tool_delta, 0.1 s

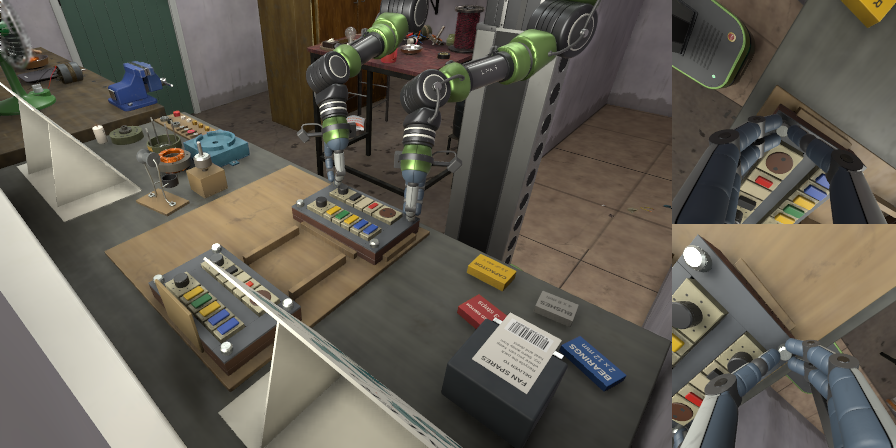R -11 490 865, 0 100 2, -20 -2 98, 6, tips 0 -13 146, 12 10 147, -12 11 147. L 145 490 716, 1 100 2, -25 2 -97, 6, tips 0 12 146, 12 -11 147, -12 -10 147. Base. Camera 558, -2 59 81, 100 3 0

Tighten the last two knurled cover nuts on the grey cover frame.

R502500498502499551502t500499499i500506500m500505499 L499500498498500551503t500502499i500496500m500493500 B500500500
